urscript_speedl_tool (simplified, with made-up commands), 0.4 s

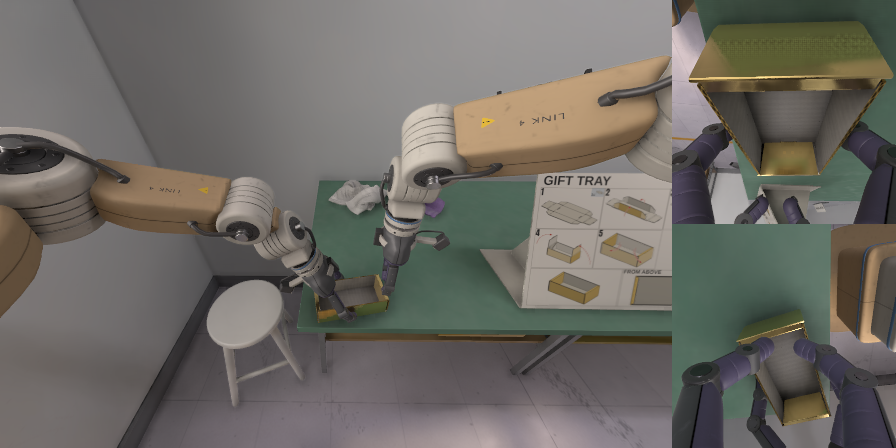R 106 385 302, -4 100 0, -18 -1 -98, 16, tips 0 -17 146, 0 16 147. L 26 443 299, 50 86 8, -19 2 98, 71, tips 0 48 146, 0 -39 146. Base. Camera 466, 0 61 79, 100 0 0

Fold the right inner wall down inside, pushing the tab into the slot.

right: speedl(in_tool([0.001, -0.006, 0.016, 0.00, 0.00, -0.22]), a=5)
right: rq_move(222)
right: set_thumb([0.000, 0.000, 0.000])
right: set_index([0.000, 0.000, 0.000])
left: speedl(in_tool([-0.008, 0.021, 0.002, 0.14, 0.00, 0.28]), a=5)
left: rq_move(146)
left: set_thumb([0.000, -0.013, -0.003])
left: set_index([0.000, 0.010, -0.002])
set_base([0.000, 0.000, 0.000])
